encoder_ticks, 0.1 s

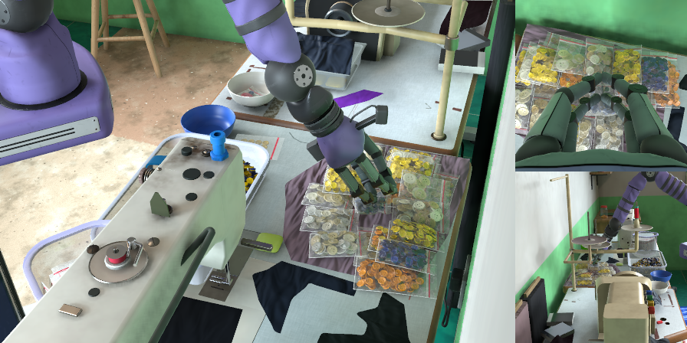R joints 46 49 -2 104 -60 -12 137, 514 -435 825, 49 -30 -82, -52 -86 0, 0, tips 18 -4 148, 18 7 149, -18 7 148, -18 -8 148. Torso joints 541. Camera 6 -1165 1532, 30 74 -60, 91 -41 -5
2571,2603,2023,3226,1370,1908,3601,0,18,-4,148,18,7,149,-18,7,148,-18,-8,148,541

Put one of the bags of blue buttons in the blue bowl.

2557,2632,2000,3213,1398,1887,3581,1,18,4,144,18,-7,143,-18,-5,144,-18,3,143,541
